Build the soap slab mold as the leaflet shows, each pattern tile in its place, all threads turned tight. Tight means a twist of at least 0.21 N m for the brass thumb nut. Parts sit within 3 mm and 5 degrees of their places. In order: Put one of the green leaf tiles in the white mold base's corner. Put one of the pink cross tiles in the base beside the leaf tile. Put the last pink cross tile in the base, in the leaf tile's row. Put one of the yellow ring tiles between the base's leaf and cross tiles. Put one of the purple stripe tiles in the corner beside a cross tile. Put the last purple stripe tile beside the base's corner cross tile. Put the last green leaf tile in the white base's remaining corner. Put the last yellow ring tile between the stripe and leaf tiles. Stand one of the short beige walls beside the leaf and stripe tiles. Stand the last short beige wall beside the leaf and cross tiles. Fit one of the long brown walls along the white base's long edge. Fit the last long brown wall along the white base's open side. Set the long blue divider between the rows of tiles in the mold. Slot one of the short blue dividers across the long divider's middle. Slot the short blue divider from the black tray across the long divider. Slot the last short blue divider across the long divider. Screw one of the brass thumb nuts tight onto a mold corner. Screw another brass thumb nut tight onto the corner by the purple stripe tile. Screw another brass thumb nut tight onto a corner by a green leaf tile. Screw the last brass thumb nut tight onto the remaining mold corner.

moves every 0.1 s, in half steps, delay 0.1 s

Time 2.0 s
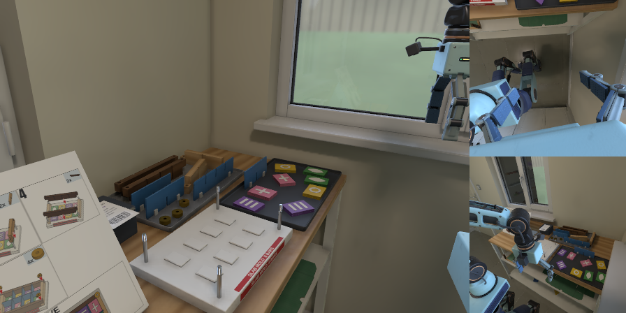C520 R612545422500600500530500595138e625451339

hold
B501498498
B504493494
B507487489
B510480484
B513474479
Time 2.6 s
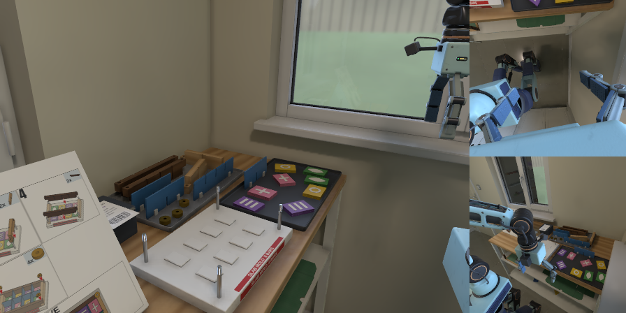C520 R613545426500600500532500595138e624451342

B516469475
B517468474
B518466472
B517466472
B517467473
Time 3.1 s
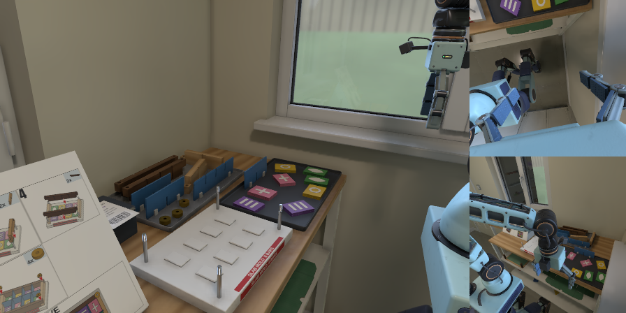C520 R619545445500600500542500591138e622451359

B515471476
B513475479
B510480484
B507486489
B504493493
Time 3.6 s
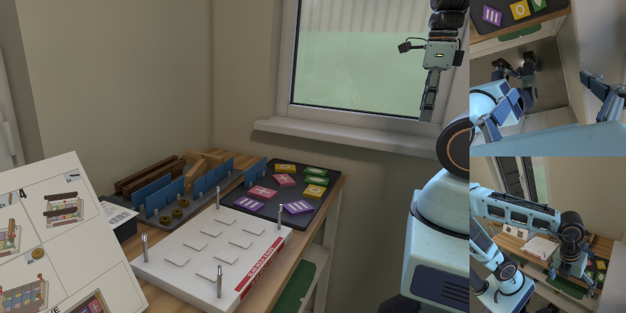C520 R625545460500600500549500587138e621451375

hold
hold
hold
hold
R491492510501508501500
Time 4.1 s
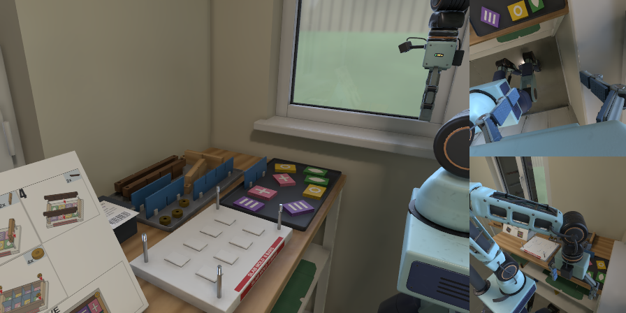C520 R626545461500600500549500587138e621451377

R477486522502518504488
R456500546503538505500
R434520567505556507480
R422530581507566507500
R419530584512568508490
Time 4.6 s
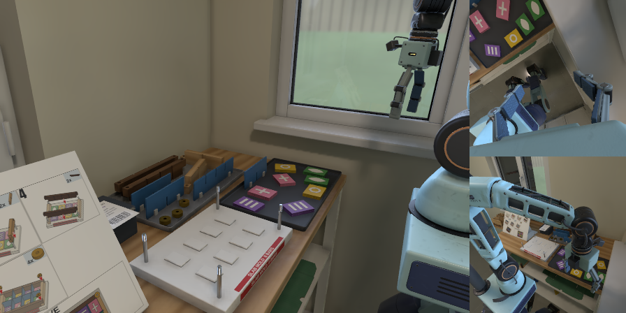C520 R615546473497600503575500566117e611449385

R421528582513568506500
R421528582513568506487
R419530584513568504500
R421530582514568502486
R421530582516568501500
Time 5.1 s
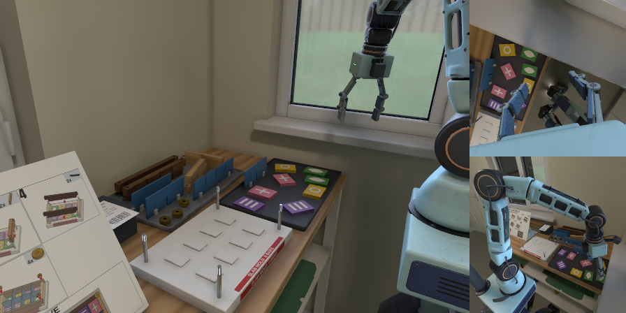C520 R593554496499599516600500506097e591451402

R423530579514566499488e395544548
R434542570513562498500
R445562558511554497500
R465590539507534498500
R480612519
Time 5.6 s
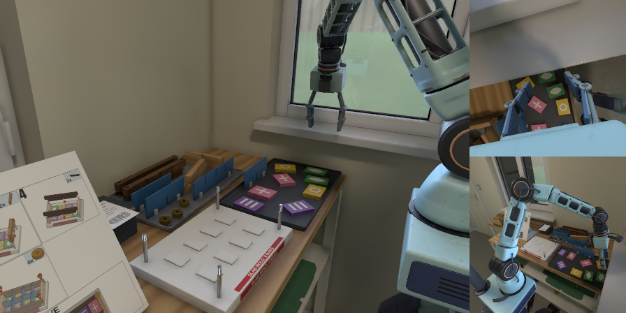C520 R575567515513596523588499452081e563465416

R495616506
R500614500
R501588499
R501558499
R500528497
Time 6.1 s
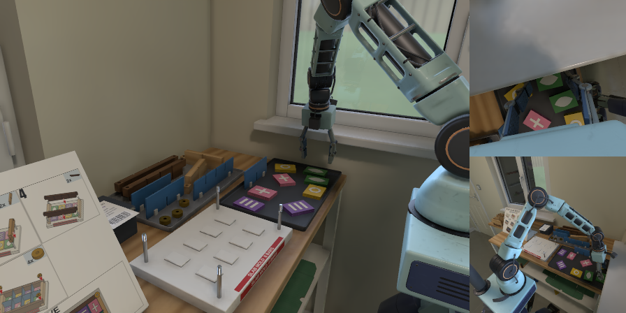C520 R574595516514596523587500450081e555477428

hold
R500500500
hold
hold
hold
R499500499500500500503
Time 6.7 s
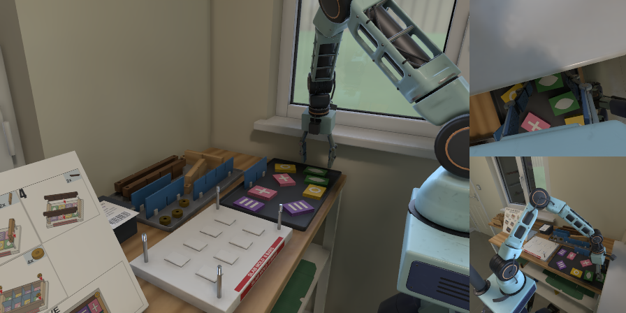C520 R574598516513596524587500451081e555478429

R497504497500500500505
R496520496
R497536495
R498536496501500499500
R499526499
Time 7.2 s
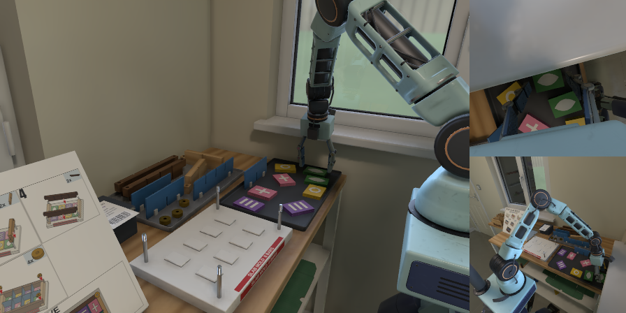C520 R573603515514596524587500451086e554480431

R500514500
hold
hold
R500498500500500500481
hold
hold
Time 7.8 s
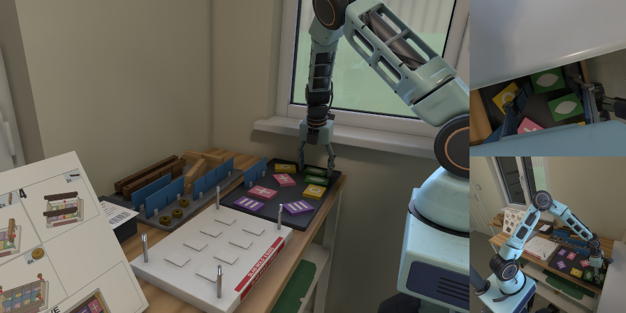C520 R573605515514596524587500451086e553481432

hold
hold
hold
R500500500500500500493
R500500500500500500504
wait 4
R499478499
R494458492
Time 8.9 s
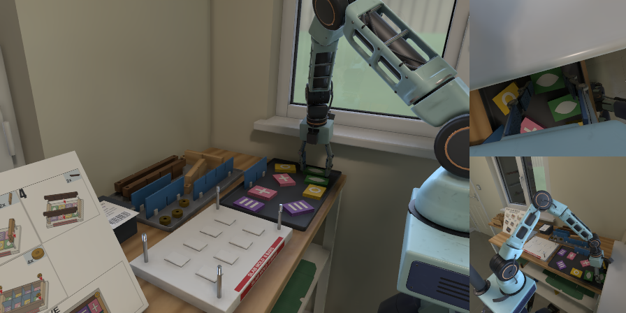C520 R573605515514596524587500451073e553481432

R475452459
R456460426
R446468408
R442476403e478472408
R441478398e482476403
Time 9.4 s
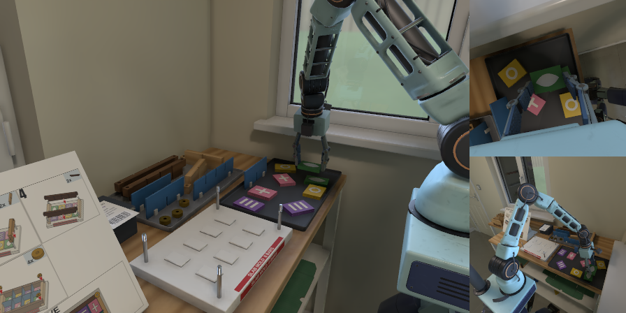C520 R563594499514596525587501451073e552472416

R442478400499502499500
R441478398
R439478400
R439478400
R442478400499502499500
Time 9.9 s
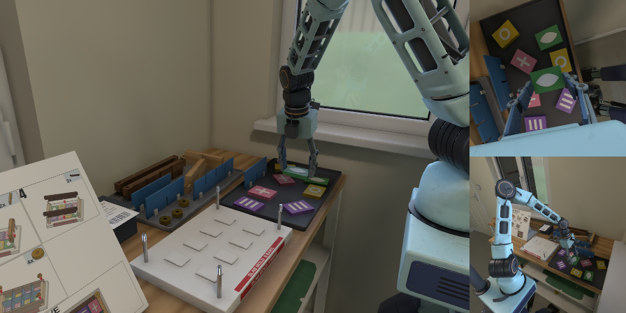C520 R546588471514596525587500450073e550466389

R441478398
R439478400
R439478400e520502421
R441480401497502500500e517506427
R439480397
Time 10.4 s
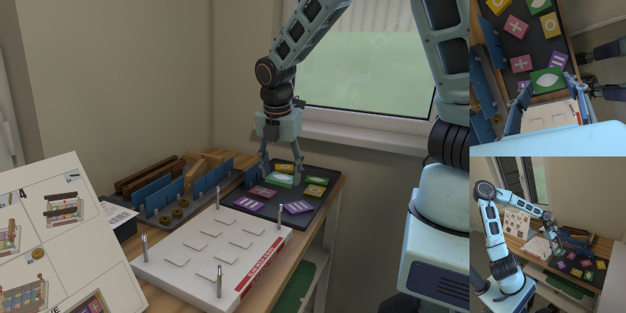C520 R530582444514596525586500449073e555464366

R439480400
R441490401
R444508407
R461548433
R480582466
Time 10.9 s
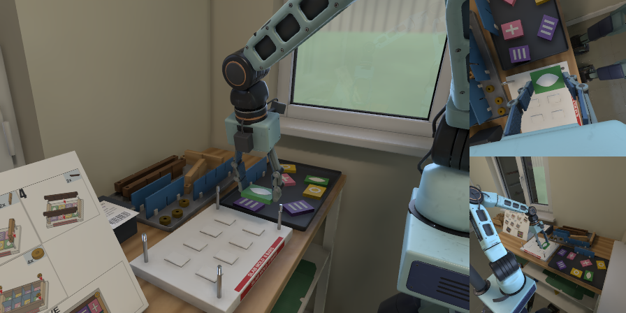C520 R514580417514596524586500448073e559468349

R491578489499502501500
R497554497
R501526499
hold
hold
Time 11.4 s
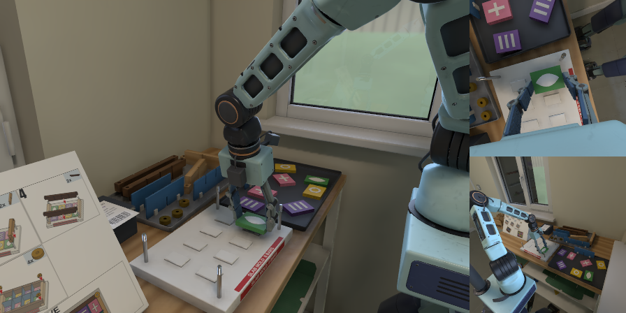C520 R512595414514596524585500448073e551475347

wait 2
R500502503
R499506504
R497510503500498500500
R497510503501498501500
R499510501
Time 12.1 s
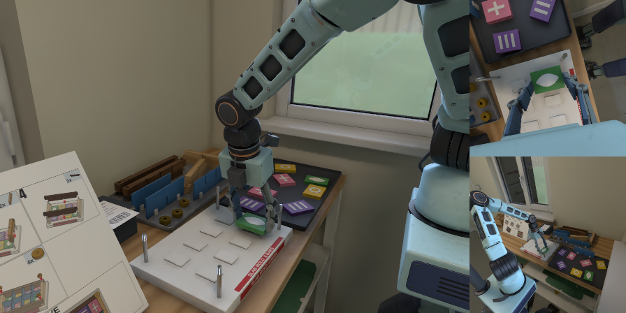C520 R512597415514596524585500448073e550476347

R500512500
R499512501
R500510500
R500508500
R500504500
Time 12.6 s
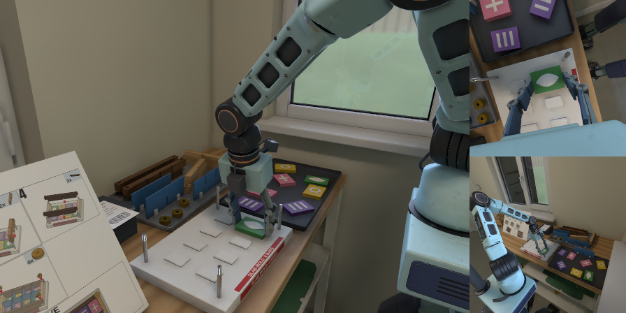C520 R512600415514596524586501448073e548477347

hold
hold
R500502500500500500510
R500502500500500500509
hold
hold
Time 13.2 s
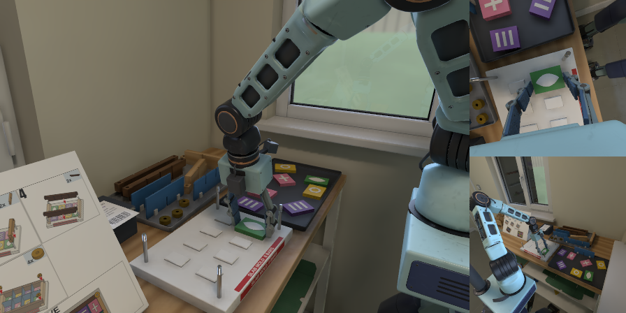C520 R512600415514596524586501448081e548477347

hold
hold
R500478500
R500452500
R500422503
R503406511500498500497e550462502
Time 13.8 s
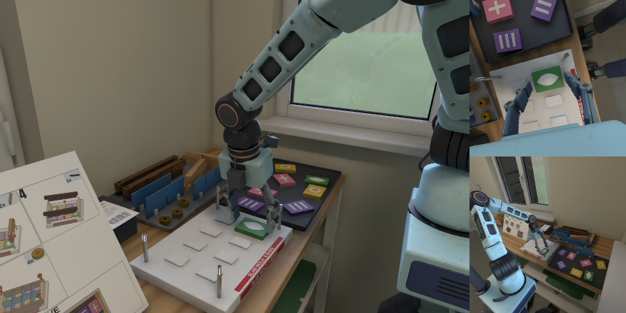C520 R512595415514596524586501448082e551475347

R515420543496488502500e544458529
R528452576493478502496e527456562
R535488599492474503500
R537514606492472503500
R538526607492472503500
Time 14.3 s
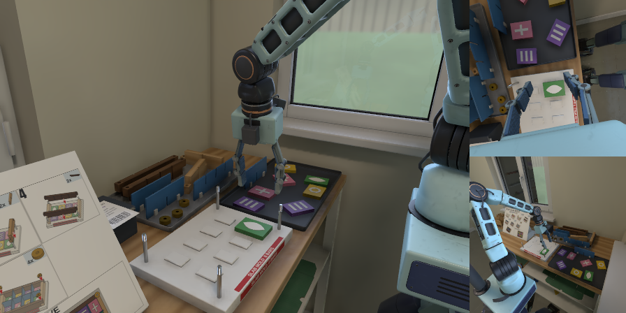C520 R517579430508597521592501461078e560463359

R538528604492472503495
R540528606492470503500
R538528607490470502500
R540526608490472502500
R541526607492472500496
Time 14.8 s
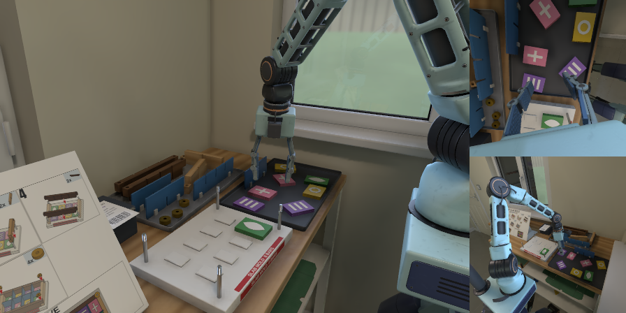C520 R528587459502599513599500488073e555462388

R541526610492470500500
R538526604492472500500e488540600
R539526603492474500500e491544597
R539526597493474499497
R529520572494480500500
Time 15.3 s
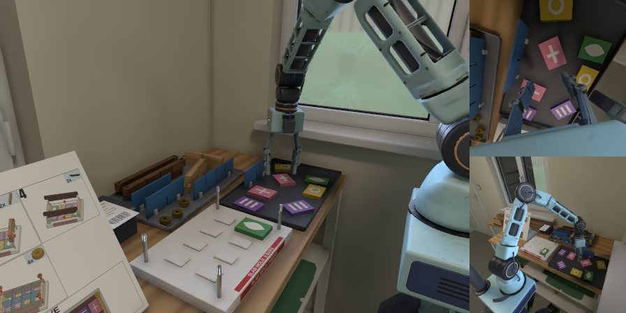C520 R539594488500600503599500514069e552472416

R517512544497488500500
R508504524500494500500
hold
hold
hold
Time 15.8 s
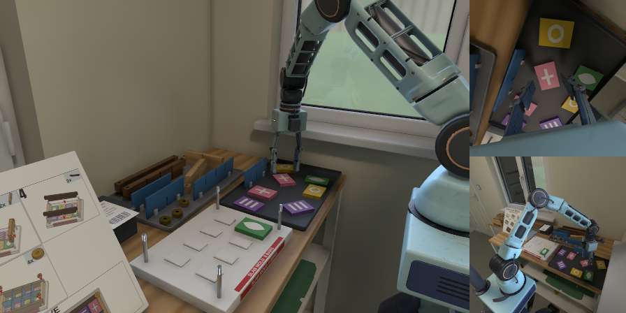C520 R544597499500600499597500525066e553478427

hold
R499520501
R499538501
R499540501
R500530500
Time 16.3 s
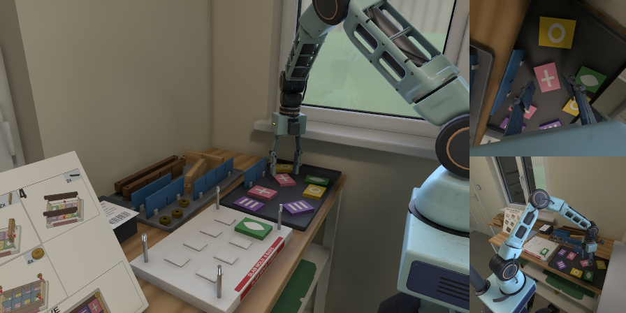C520 R543601500500600500597500525066e552480429

R500516500
hold
hold
R500500500500500500481
hold
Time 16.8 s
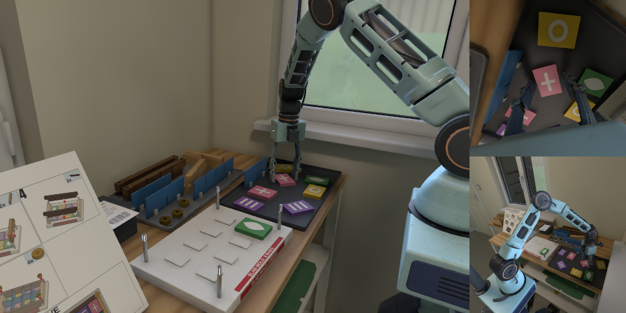C520 R543606500500600500597500525066e551482430

hold
hold
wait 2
R500498500500500500493
R500498500500500500504
hold
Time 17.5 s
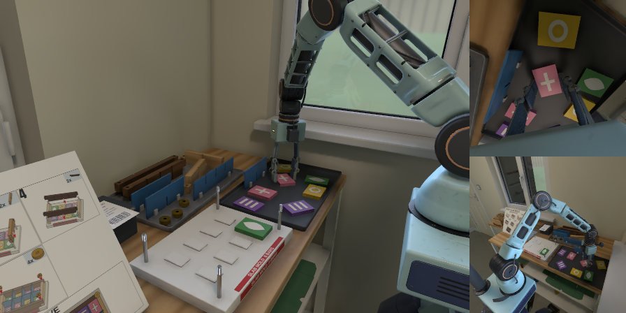C520 R543606500500600500597500525053e551482430

hold
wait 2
R499480499
R495460493500498500500
R478452464500490500500
R460454434500480500500
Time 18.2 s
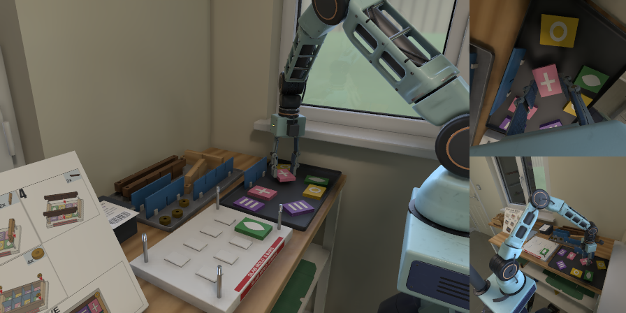C520 R542600498500600500596500526053e552479428

R445460415501474499500
R441468410501472499500e499466429
R440472405499470499500e502470432
R440470405497470500500e508472437
R438470407497472500500e511474443
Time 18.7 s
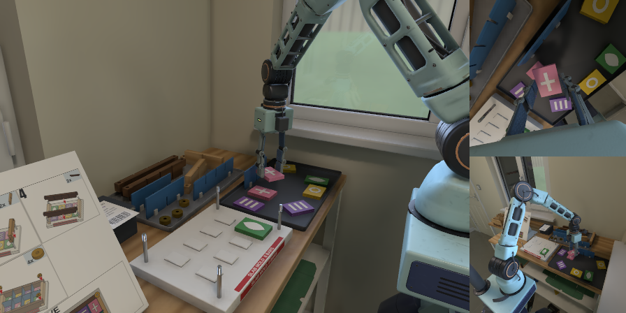C520 R527590474500600501587499550053e553468410

R438470407499472499500
R443472408499472499500
R443472408500472500500
R440470408499472501500
R438472407497470500500
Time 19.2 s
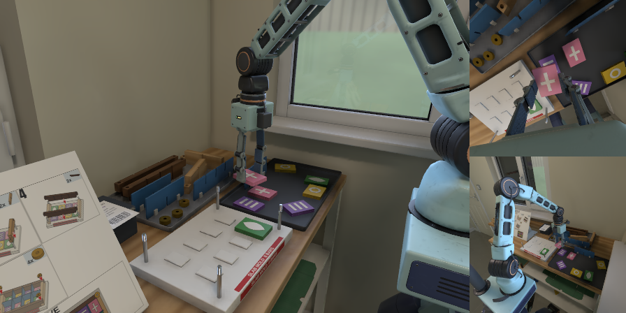C520 R510582449500600501570499571053e557462395

R440486408499468499500
R445506415500470500500
R460544437499480501500
R480578468
R494576489499500501500
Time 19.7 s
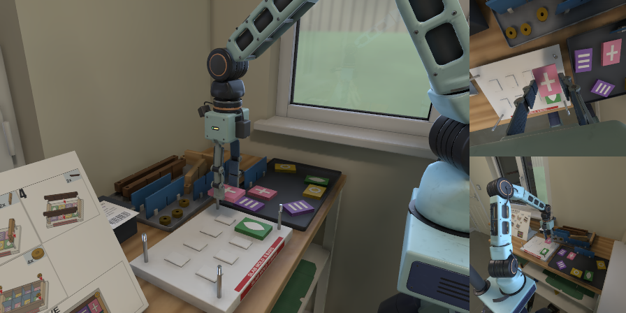C520 R496586428501600501551499586053e555462387

R499550499
R500522500
R501508501
hold
hold
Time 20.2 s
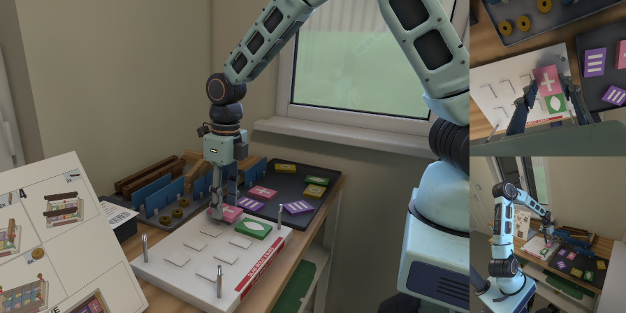C520 R496595427500600501551500586053e549467389

hold
R501502501e495504493
R501506501
R500510500
R500510500
R501510501499502499500
